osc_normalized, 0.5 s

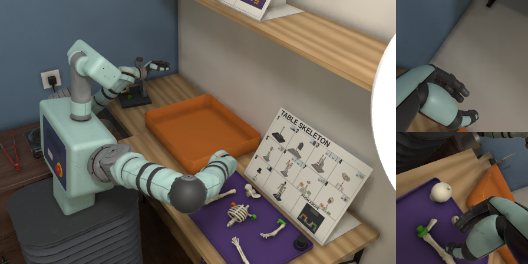R 376 -281 80, 17 -3 -98, 4 100 -2, 25, tips 13 20 104, 18 58 105, 4 58 105. L 557 301 262, 88 -47 -11, -46 -88 6, 23, tips 13 -21 104, 18 -57 105, 3 -57 105. Base. Camera -268 -1131 1059, 47 67 -57, 83 -56 2

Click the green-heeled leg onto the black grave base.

[0.018, -0.004, -0.097, 0.000, 0.015, -0.014, 0.38, 0.000, 0.000, 0.000, 0.000, 0.000, 0.000, 0.000, 0.000, 0.000, 0.000, 0.000, 0.000, 0.000, 0.000, 0.000, 0.41, 0.000, 0.000, 0.000, 0.000, 0.000, 0.000, 0.000, 0.000, 0.000, 0.000, 0.000, 0.000]
